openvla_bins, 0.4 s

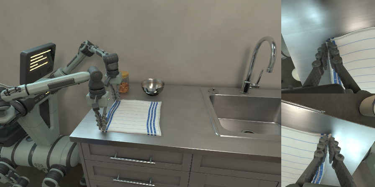R -171 144 777, 2 90 44, -99 -3 12, 4. L -141 28 1012, 4 83 55, 99 3 -12, 5. Camera 1406, -2 -90 -44

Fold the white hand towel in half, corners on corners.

153 91 107 125 135 115 0 152 92 107 120 136 116 0
